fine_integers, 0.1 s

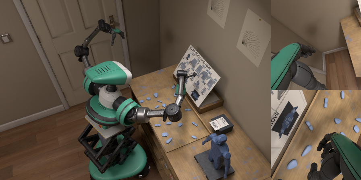R 548 -260 145, 21 51 -84, -43 -72 -55, 20, tips 16 23 106, 17 71 107, 6 44 74, -10 40 66, -21 39 60. L 431 305 419, 0 0 -100, -100 0 0, 96, tips 15 12 123, 21 -106 124, 4 -106 125, -13 -107 122, -28 -104 102. Base. Camera -476 -1078 1633, 40 54 -74, 74 -66 -9
54834,-26033,14522,-24778,6559,-1083,1999,1646,2254,10615,1702,7146,10747,576,4359,7398,-972,4030,6613,-2088,3948,5983,43115,30499,41921,-22218,22208,-5,9600,1504,1201,12308,2108,-10567,12423,399,-10620,12530,-1252,-10690,12154,-2812,-10439,10221,0,0,0

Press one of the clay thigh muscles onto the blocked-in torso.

54762,-25991,13058,-23372,10090,-971,1998,1632,2237,10614,1698,7159,10753,574,4360,7408,-976,4031,6654,-2063,3950,6000,43112,30508,41911,-22218,22207,4,9600,1504,1201,12308,2108,-10566,12423,399,-10620,12530,-1252,-10691,12154,-2812,-10438,10221,0,-4,0
